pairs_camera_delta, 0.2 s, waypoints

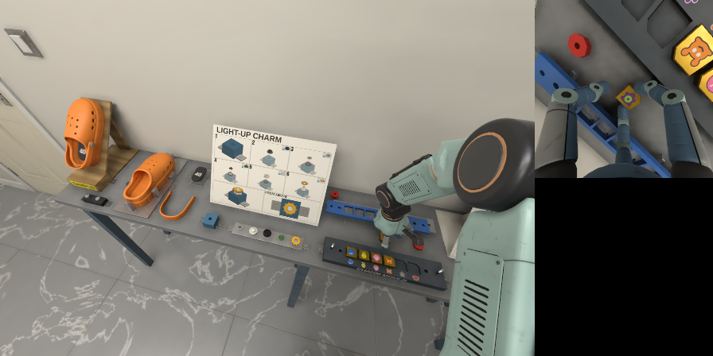R 412 199 762, 31 63 71, -95 17 25, 38, tips 0 -31 146, 22 12 148, -22 12 148. Base. Camera 730, 0 -65 -76

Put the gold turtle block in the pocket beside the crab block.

position x=+0 y=-1 z=-1 rotation rx=+0.0 ry=+0.3 rz=+0.4 grip=-15 thumb thumb_x=+0 thumb_y=+0 thumb_z=+0 index index_x=-11 index_y=+0 index_z=-3 middle middle_x=+10 middle_y=+0 middle_z=-3 | base forward=+0 left=+0 turn_left=+0.0
